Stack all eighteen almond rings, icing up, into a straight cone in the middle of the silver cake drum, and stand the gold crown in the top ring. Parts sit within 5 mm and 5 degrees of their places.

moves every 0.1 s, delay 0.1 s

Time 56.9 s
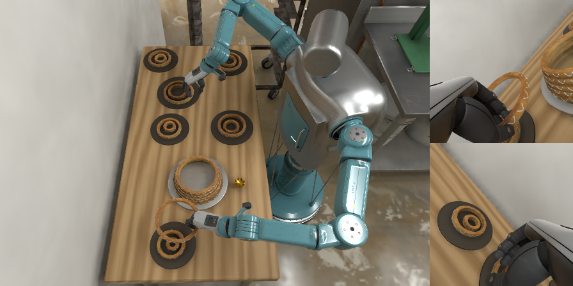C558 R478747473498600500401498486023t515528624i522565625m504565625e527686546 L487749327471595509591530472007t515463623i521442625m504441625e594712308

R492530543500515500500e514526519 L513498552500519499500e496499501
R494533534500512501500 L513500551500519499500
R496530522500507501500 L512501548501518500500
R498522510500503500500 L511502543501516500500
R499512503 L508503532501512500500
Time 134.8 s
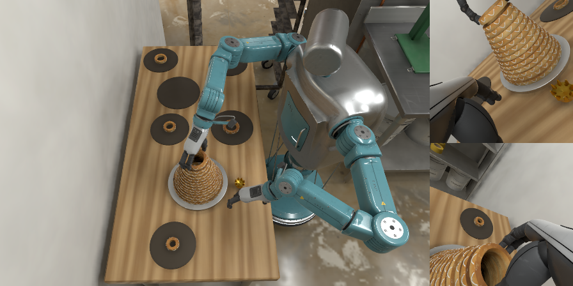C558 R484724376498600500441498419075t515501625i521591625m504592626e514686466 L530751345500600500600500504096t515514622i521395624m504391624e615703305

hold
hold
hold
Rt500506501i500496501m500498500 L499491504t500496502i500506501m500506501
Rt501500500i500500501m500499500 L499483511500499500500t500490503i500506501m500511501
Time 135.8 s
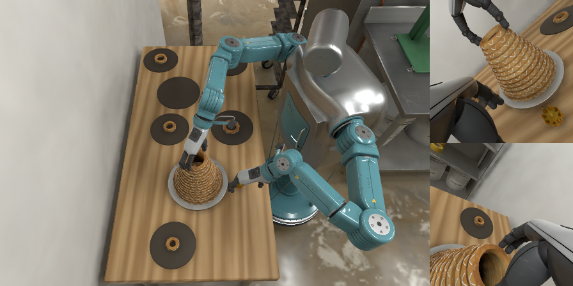C558 R484723376498600500441499419080t516499625i521593626m504594626e514686466 L528742360500600500600500509083t515502624i521405627m504403625e601698306

R493480523500505500500e496486519 L494496555500494500500
R488484537500509500500t499498500e493487533 L494499556500494500500t500496500i500493498m500501500
R485489548500511500500e491490544 L494501556500493500500t500492501i500496499m500503500
R483494554500512499500e491494547 L493504556500493500500t500501500i501496498m500500501
R482496556500513499500e494495547 L493505556500494501500t500503500m500499500
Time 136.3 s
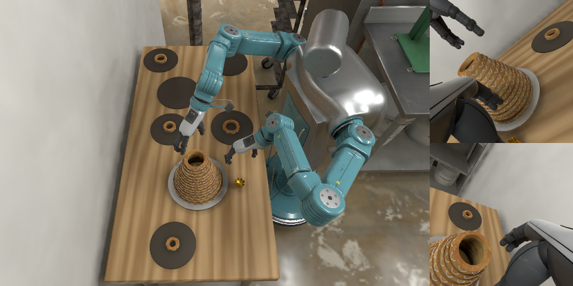C558 R480715390497600500433498426089t515495625i521599626m504599626e512680479 L525740389500600500598500520079t515498624i520403627m504406625e569690323

R483499556500513500500e497496547 L494508555500494501500
R483500555500513500500 L495510554500494500500
R483502555500513500500 L494512554500494500500i500496498
R482504555501513499500 L494515553500494500500i500496498e475507559
R483505555501513499500 L495519552500495501500t500495500i500494498m500502500e481509558
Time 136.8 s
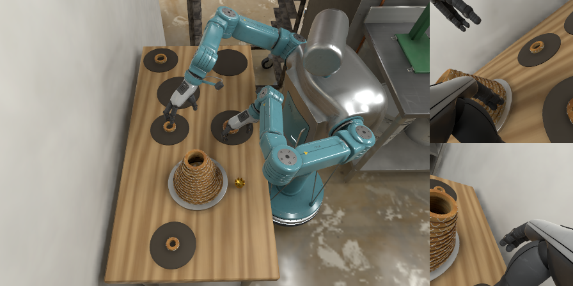C558 R471714419497600499417497444089t515495625i521599626m504599626e510679503 L522745417499600499595501532081t515501624i521405627m504405625e547690353

R483504555500513500500 L495523550501495501500t500490501i500498499m500503500e486514554
R483505555500512500500 L495529543501495501500t501486501i500501500m500505500e491520549
R483507555500512500500 L496533535500496500500t500504500i500498499m500499501e494533538
R483508555501513500500 L498529521i500503498m500497500e497538522
R483509554501513500500 L499523510i500497498e499534508
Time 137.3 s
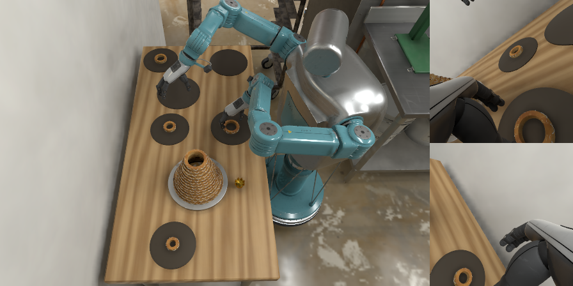C558 R462717448498600500407498464089t515495625i521599626m504599626e514683524 L520758441499600499591501541068t515491625i521408628m504408625e540699380

R482508553500513500500 L499512502501500501500i500499498
R483510554500513500500 Li500496499
R483511555500513500500e514508525
R483512555500512500500 L500501500
R483512554500512500500
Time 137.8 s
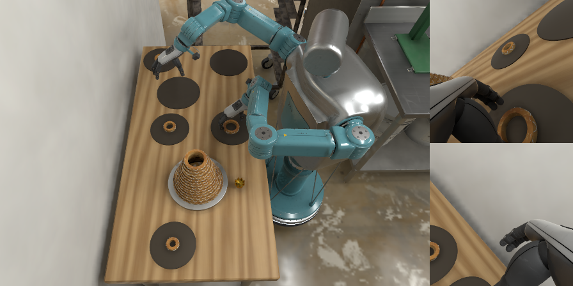C558 R453722477498600500401498487089t515495625i521599626m504599626e521688538 L519764444499600499591501541081t515501625i521405626m504405625e540708382

R483514554501513500500
R483514553501513500500
R484515553500512500500
R484517553500512500500e509507512
R483518553500512501500e507505509
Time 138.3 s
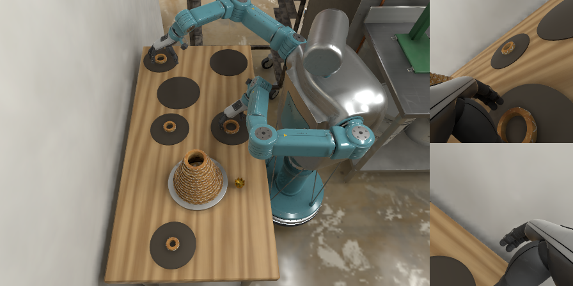C558 R445729505499600500400498509089t515495625i521599626m504599626e527694547 L519764444499600500591501541081t515501625i521405626m504405625e540708382

R483520552500512501500
R484522551500512501500
R485525550500512500500
R485527548500512500500
R485531546501511500500
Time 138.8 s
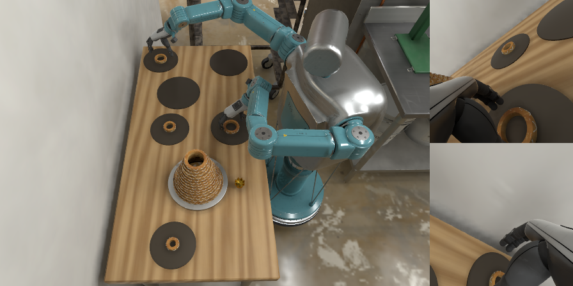C558 R437740532498600500405498530089t515495625i521599626m504599626e529698550 L519764444499600500591501541081t515501625i521405626m504405625e540708382

R486534543501510501500 L500500500
R489539536500508501500
R491541527500507501500e493512492
R494536516e492510492
R497526507
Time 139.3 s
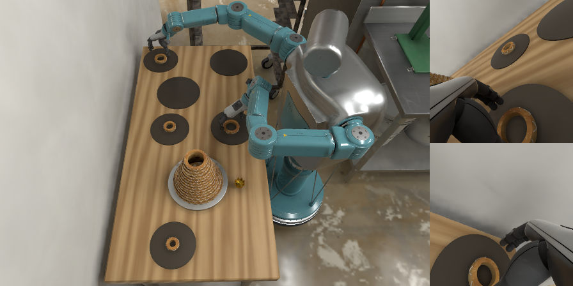C558 R430759552498600500411499546089t515495625i521599626m504599626e526704547 L519764444499600500591502541081t515501625i521405626m504405625e540708382

R500514502
R500505501500501500500
hold
hold
hold
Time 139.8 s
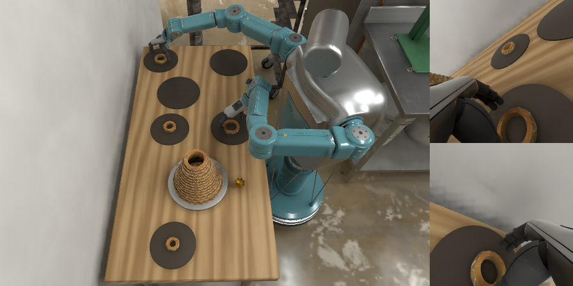C558 R430766554498600501412498548089t515495625i521599626m504599626e524706546 L519764444499600500591501541081t515501625i521405626m504405625e540708382

L500506500
L500512500e501514501
L500515500e501519500
L500512500500499500500e501516500
L500507500e501509500
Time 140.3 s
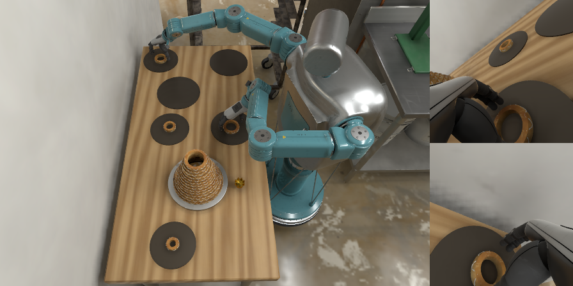C558 R430766554498600501412498548089t515495625i521599626m504599626e524706546 L519768444499600500591501541081t515501625i521405626m504405625e540712382

L500502500
hold
hold
hold
Lt500496499i500503499m500505500
hold
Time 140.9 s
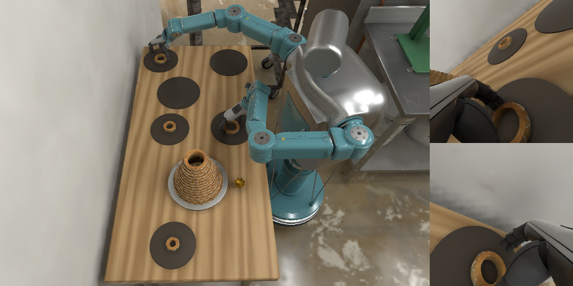C558 R430766554498600501412498548089t515495625i521599626m504599626e524706546 L519770444499600499591501542081t515501625i521405626m504405625e540715382

Lt500496500i500503500m500505500
Lt500494500i500505500m500505500
Lt500493500i500506500m500505500
Lt500495500m500505500
Lt500499500i500501500m500500501
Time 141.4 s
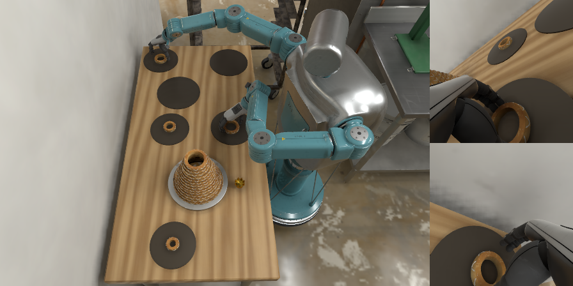C558 R430766554498600501412498548089t515495625i521599626m504599626e524706546 L519770444499600499591501542068t515495624i521411625m504412625e540715382

Lt500494500i500503500m500501500
Lt500488500i500506500m500503499
Lt501484500i500509500m500505499
L500495500
L500486500i500510500m500506499
L498477496
L493472487m500506500
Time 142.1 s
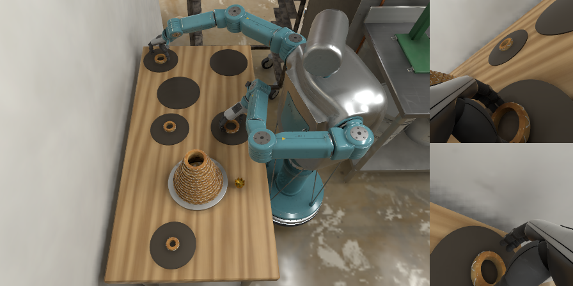C558 R430766554498600501412498548089t515495625i521599626m504599626e524706546 L519767444499600500591501542065t515493624i521412625m504413625e540713382

L488469477i499510500e499473477
L483465468e502462468
L480462463e507452463
L480462461e512449464
L480462460e515459464
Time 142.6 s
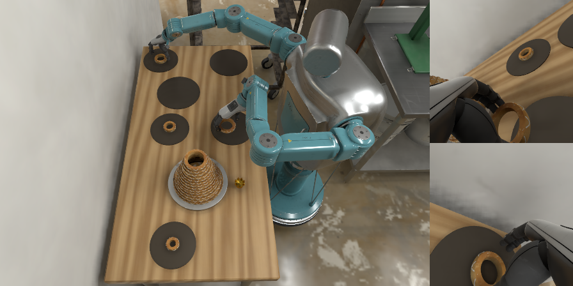C558 R430766554498600501412498548089t515495625i521599626m504599626e524706546 L512750431498600500591502542065t515493625i521412625m504414625e541698369

L479462460
L479462460
L480463460
L479463460
L478464460
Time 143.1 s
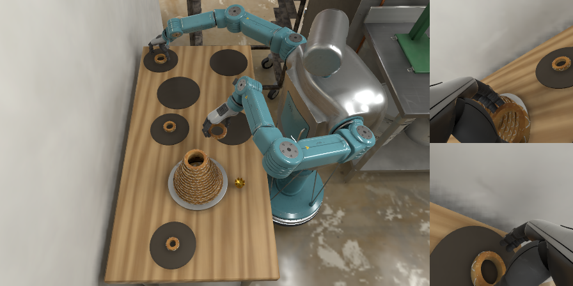C558 R430766554498600501412498548089t515495625i521599626m504599626e524706546 L502731411499600500591501542065t515493625i521412625m504414625e549684351

L477469457
L476476454
L476485452e514498480
L476495453e511504482
L480504462e506511485
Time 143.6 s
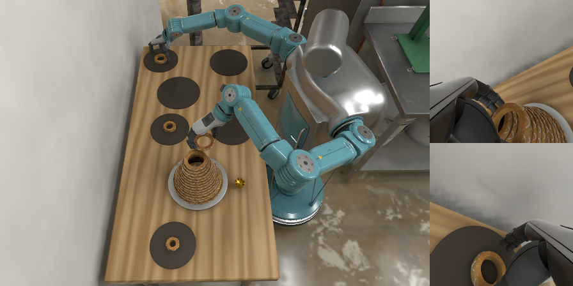C558 R430766554498600501412498548089t515495625i521599626m504599626e524706546 L490716388499600500591501541065t515493625i521412625m504414625e556681340

L487511476e502513491
L494510488t500485499m501505499
L498506496
hold
hold
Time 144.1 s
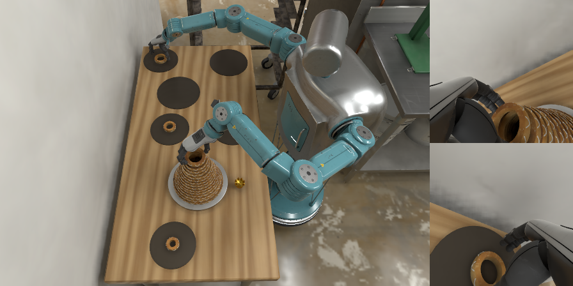C558 R430766554498600501412498548089t515495625i521599626m504599626e524706546 L484720376499600500591501541065t515493624i521412625m504414625e558685335

hold
R500504500i500498500m500498500 L501503501
R499508499501499500500t500506500i500496500m500496500 L501505501500501501500
R499510499t500508500i500496500 L500506500
R499509500i500496500m500496500 L500504499
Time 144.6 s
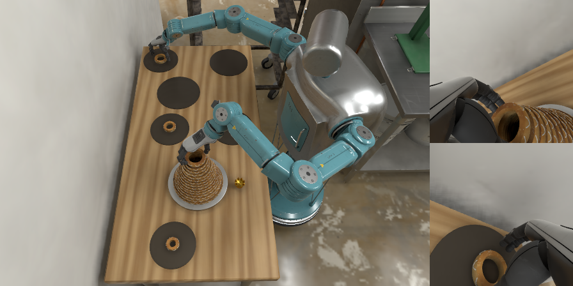C558 R429767554498600501412498547086t515496625i521597626m504597626e524707546 L484721376498600499591502541065t515493624i521412625m504414625e558686335

Rt500501499i500496500m500496500 L500502500
R500502500t500501500i500496500m500496500
Ri500499500m500499500
Rt500507500i500497500m500498499
Rt500499500i500501500m500500499
Rt500504500i500497500m500498500 Lt500493500i500505500m500503500
Rt500498500i500500499m500500501 Lt499500500i500501500m500501500
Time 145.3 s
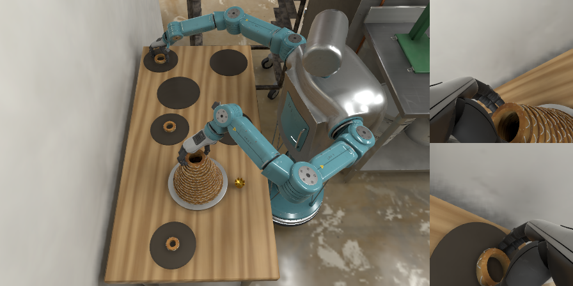C558 R429770554498600501412498547071t515504625i521590626m504591625e524708545 L484722376498600500591502541066t515494624i521412625m504413625e558686335

R500500500t500499499m500499500 L500499500t500501500i500499500m500499500
Rt500498499i500501500 Lt500501500i500498500m500498500
L500494500t500501500i500497500m500497500
L500486500t500502500i500497500m500497500
L500481495t500506500i500495500m500494500
L499480488500501500500t500505500
Rt500501500 L498482475501502499500i500498500
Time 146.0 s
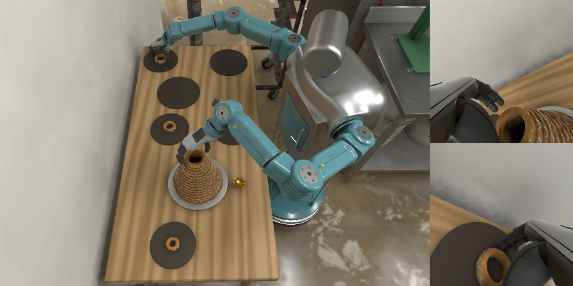C558 R429770554498600501412498547073t515503624i521590625m504590625e524708545 L484717376498600499591502541074t515497624i521408625m504409625e559684335

L497486462500503499500
L497492451500504499500
L496498447500504500500e517505480
L496504446500504500500e516506482
L496509448500504500500e514510484
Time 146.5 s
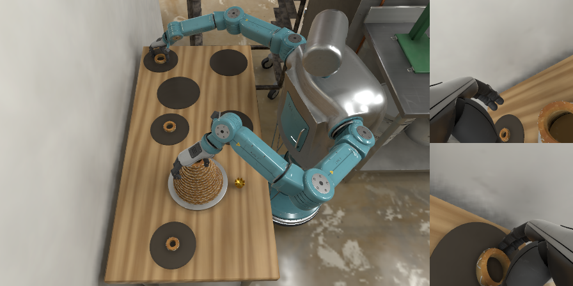C558 R429770554498600501412498547072t515503624i521590625m504590625e524708545 L482711356499600500593501536080t515501624i521406625m504406625e565685328

L496516451500504499500e512514486
L496522456500504499500e511515488
L497524467e508512491
L499521482e507511493
L500515493
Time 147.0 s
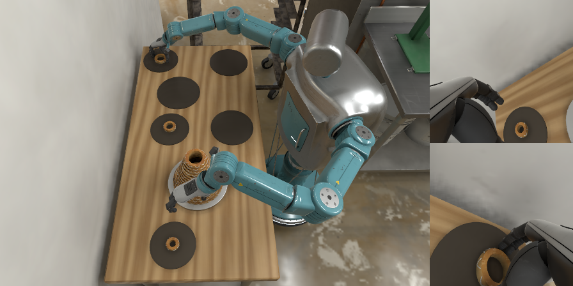C558 R429770554498600501412498547072t515503624i521590625m504590625e524708545 L480720332500600501596500529080t515501624i521406625m504406625e571691321

L500508499
hold
L500500500
L500500500500501500500
hold
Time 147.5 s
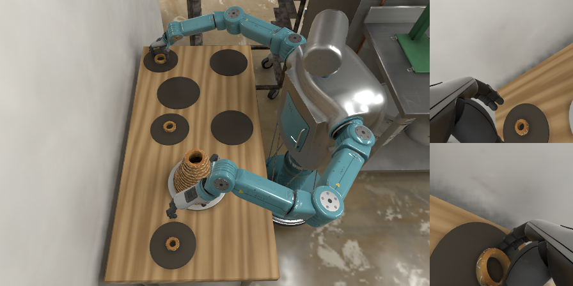C558 R429770554498600501412498547072t515503624i521590625m504590625e524708545 L480724330500600500596500529080t515501624i521406625m504406625e572693320

hold
Rt500505500i500498500m500497500
Rt500507500i500495500m500495500
Rm500495500
Rt500506500i500495500m500495500
Rt500505500i500495500m500495500
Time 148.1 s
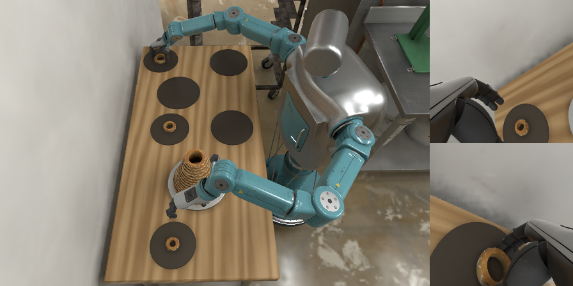C558 R429770554498600501412498547061t515510624i521585625m504585625e524708545 L480724331500600500596500528080t515501624i521406625m504406625e572693320

Rt500500501i500495500m500500501
Rt500502500i500499500m500499500
Rt500508500i500497500m500498500
Rt501514499i500494500m500496499
Rt501515499i500492499m500496499
R500499500i500491499m500495499
R500491500m500494499
R500483499t501514499
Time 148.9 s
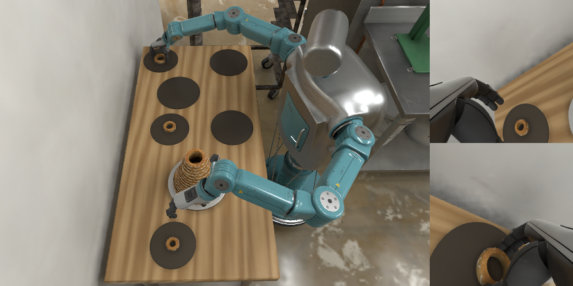C558 R429769554498600501412498547057t515511624i521583625m504584625e524708545 L480724331500600500596500528080t515501624i521406625m504406625e572693320

R503479491500499500500
R507480480500497500500
R512480467500496500500
R516481457500495500500e509488509
R518482451500494500500
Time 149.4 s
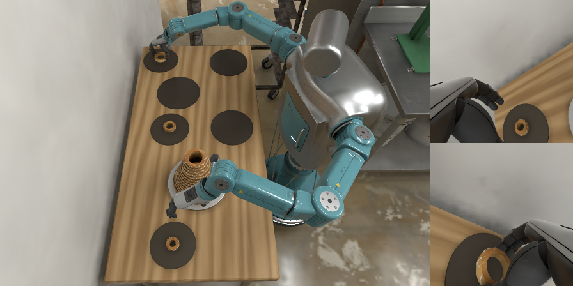C558 R433759544498600501410497543057t515511624i522583625m504584625e527704549 L480724331500600500596500528080t515501624i521406625m504406625e572693320

R518483449500493499500
R518484449499493499500
R518484448499493499500
R519483448500494500500
R518483448500494500500e492490491
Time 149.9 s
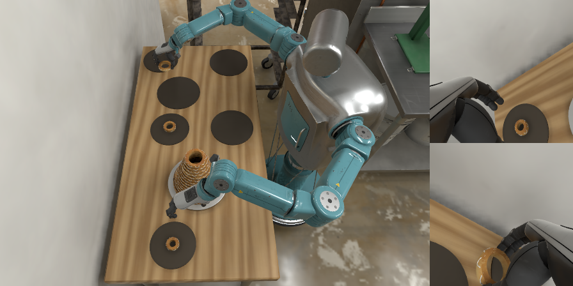C558 R442750518498600501405497532057t515511624i522583625m504584625e529700550 L480724331500600500596500528080t515501624i521406625m504406625e572693320

R518484449500493499500
R518483449500493499500
R519483449500493499500
R519483449499494499500
R518483449499494499500e486488479
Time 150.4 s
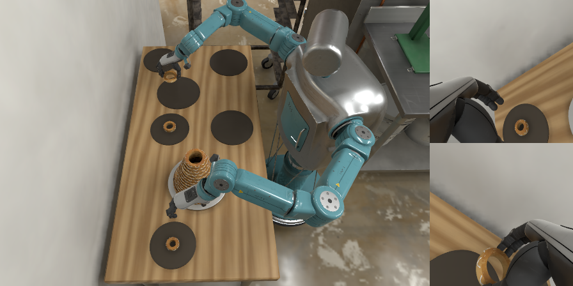C558 R452741491498600501402497521057t515511624i522583625m504584625e524696544 L480724331500600500596500528080t515501624i521406625m504406625e572693320

R518483449500493500500e486485476
R518483449500493500500e486484473
R518483449500493500500
R518484449500494500500
R518484449500494499500
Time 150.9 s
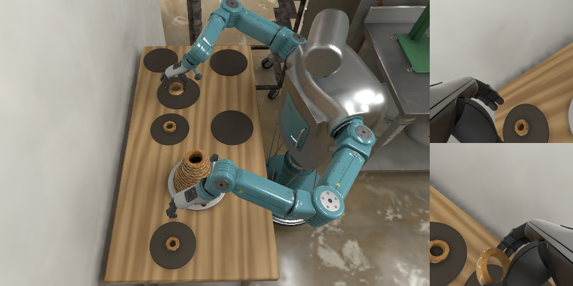C558 R461732464497600501400497509057t515511624i522583625m504584625e516689531 L480724331500600500596500528080t515501624i521406625m504406625e572693320

R518483449499493499500
R519482449499493500500e492485462
R519483449500494500500e494484461
R518483449500494500500e496485459
R518483449499493500500e498487458
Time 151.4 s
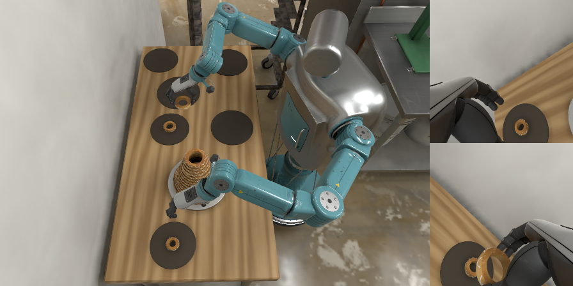C558 R470724437498600501400498498057t515511624i522583625m504584625e511682512 L480724331500600500596500528080t515501624i521406625m504406625e572693320

R518483449500493500500
R518484449500493500500
R518482449499493500500
R519483450499494500500
R519483449500494501500e513489453
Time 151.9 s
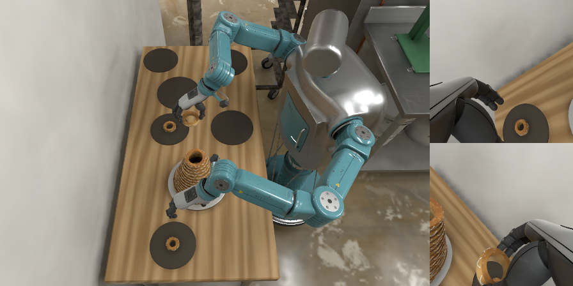C558 R480715411499600500401499485057t515511624i522583625m504584625e511677490 L480724331500600500596500528080t515501624i521406625m504406625e572693320

R518484449500493501500e516490454
R518483449499493500500e519492454
R518484451499494500500 L500500500
R517486454500494501500
R513492464500495501500
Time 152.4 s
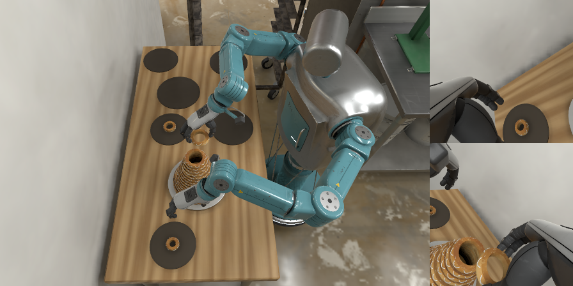C558 R489706384499600500403499475057t515511624i522583625m504584625e520673465 L480724331500600500596500528080t515501624i521406625m504406625e572693320

R509497476499497500500t500514499i499492500m501495500
R504500489
hold
hold
hold
B501505495
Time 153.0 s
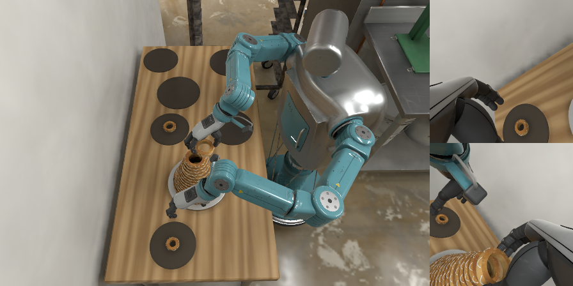C558 R492705376498600500404498471057t515512625i521583626m504584626e526673454 L480724331500600500596500528080t515501624i521406625m504406625e572693320

B504517481
B508531465
B511538455
B510536458
B506525472
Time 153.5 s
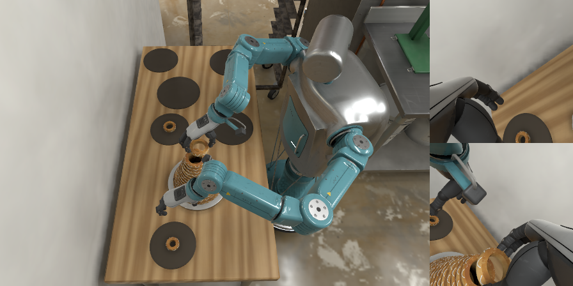C558 R487705376498600500402498480057t515512625i521583626m504584626e527673451 L470724332500600500598500520080t515501624i521406625m504406625e561693313

hold
hold
hold
R499500500
hold
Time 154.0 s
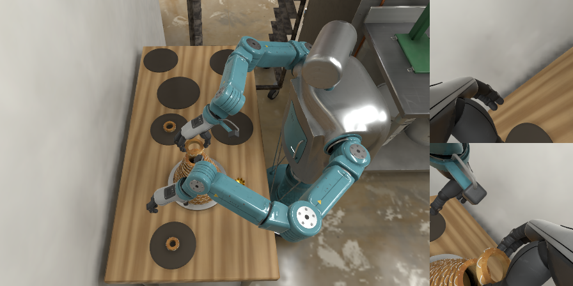C558 R484705376498600500401498485057t515512625i521583626m504584626e528673449 L465723333500600500599500515080t515501624i521406625m504406625e555693309

hold
hold
hold
hold
R500504499
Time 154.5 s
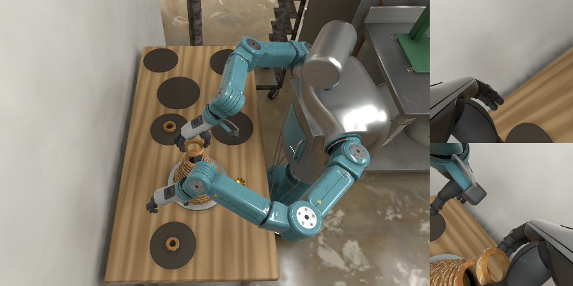C558 R484705376498600500401498485057t515512625i521583626m504584626e528673449 L465724333500600500599500515080t515501624i521406625m504406625e555693309

R500509499
R500519499
R501526499
R501524499
R500517500
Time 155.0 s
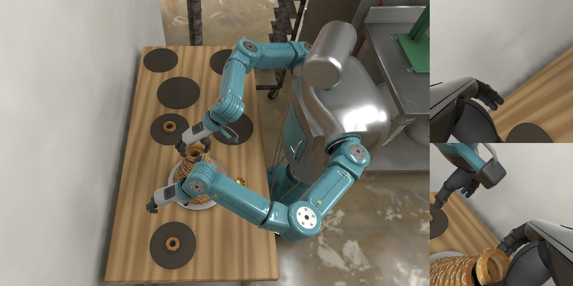C558 R484713375498600500401498485057t515512625i521583626m504584626e526677450 L465724333500600500599500515080t515501624i521406625m504406625e555693309

R500509500
hold
hold
hold
R500503500501500500500
R500505501
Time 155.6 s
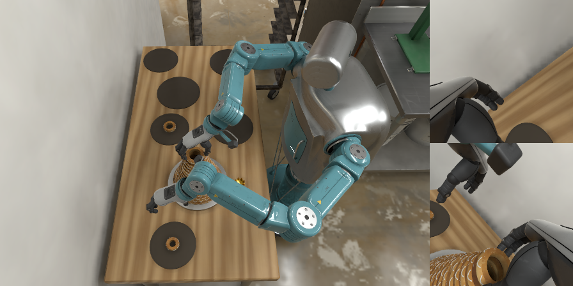C558 R484717375498600500401498485057t515512625i521583626m504584626e525679451 L465724333500600500599500515080t515501624i521406625m504406625e555693309

R500506501
R499504501500500501500t501514498
R500502500
hold
hold
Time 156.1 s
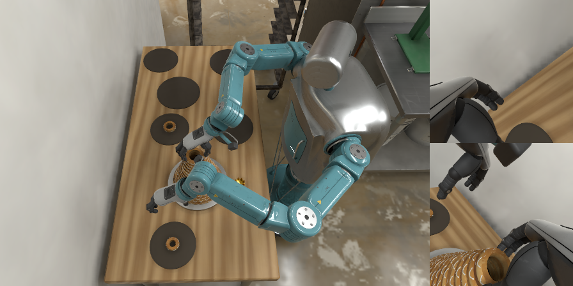C558 R484719375497600501401498485057t515512624i521583626m504584626e524680451 L465724333500600500599500515080t515501624i521406625m504406625e555693309

hold
Rt501507500i499495500m500497500
R500499500t500500501i500499500m500499500
Rt500499500i500501500m500501500
R500497500t500499500i500502500m500502500
R500490500t500499500i500503500m500503500
R499482502t500498500i500503500m500503500
R496479509500499500500t500493500i500506500m500506500
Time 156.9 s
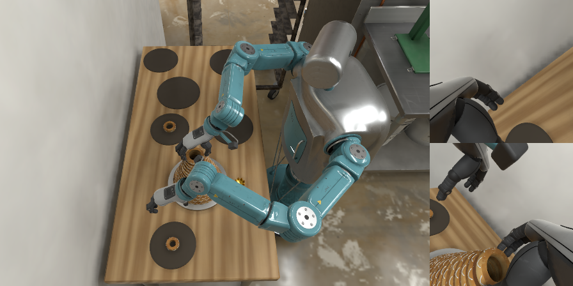C558 R484717375497600501401498484061t515509625i521585626m504586626e525679451 L465724333500600500599500515080t515501624i521406625m504406625e555693309

R491481518i500504500m500504500e498488517
R484488532500498500500
R478496543500498500500
R475506549500498499500
R475512550500497499500
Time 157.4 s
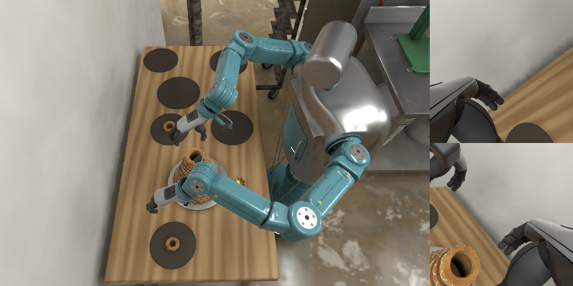C558 R478709388497600500402497482073t515503625i521590626m504591626e522675462 L465724333500600500599500515080t515501624i521406625m504406625e555693309

R476517549500497500500e489510547
R476521548500497500500
R477525546
R477528545500498499500
R478531543500497499500
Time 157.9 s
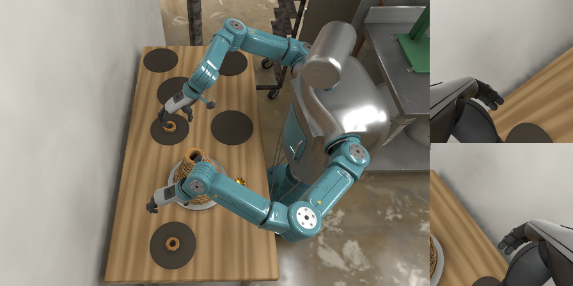C558 R466719413498600500403498477073t515503625i521590626m504591626e517682487 L465724333500600500599500515080t515501624i521406625m504406625e555693309

R480534541e501519534
R481538538500498500500
R483541534
R485546530500498500500
R487549525
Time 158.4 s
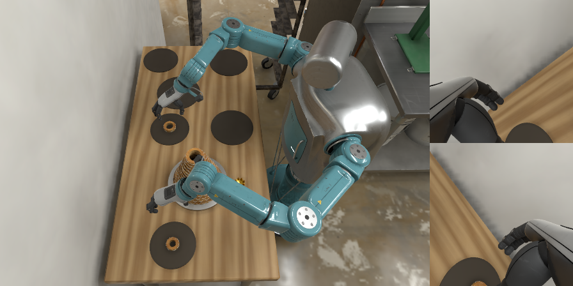C558 R456737434498600500404498473073t515503625i521590626m504591626e517693504 L465724333500600500599500515080t515501624i521406625m504406625e555693309

R490551519e502523511
R493549514e501520506
R496538507
R498527503500499500500
R500513501
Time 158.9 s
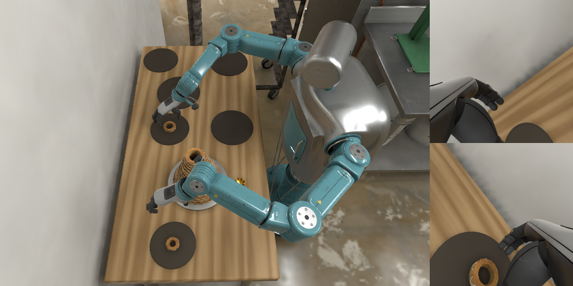C558 R451762443498600500404498472073t515503625i521590626m504591626e518705509 L465724333500600500599500515080t515501624i521406625m504406625e555693309

R501505500
hold
hold
hold
R499504500500501500500t500504500i500496500m500495500
R498509501
